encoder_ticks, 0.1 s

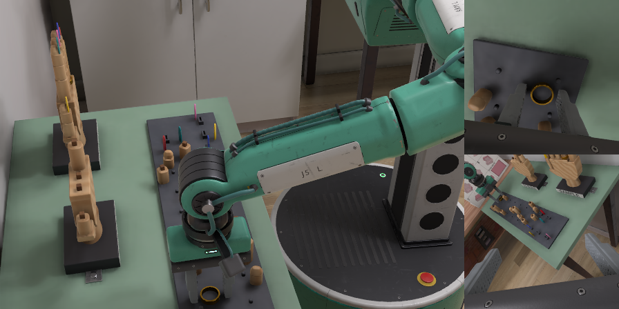R joints 89 44 -74 134 -104 50 -126, 457 8 261, 31 77 -55, 75 -56 -36, 110. L joints -44 99 25 87 97 -72 -83, 489 660 16, 0 1 -100, 99 10 0, 40. Torso joints 548. Base. Camera 515 1314 787, -7 -78 -62, -100 9 0
3063,2553,1206,3567,863,2613,620,110,1553,3176,2336,3039,3157,1232,1104,40,548,0,0,2048

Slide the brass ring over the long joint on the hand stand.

3063,2553,1206,3568,863,2613,619,110,1551,3176,2335,3040,3157,1235,1106,40,548,0,0,2048
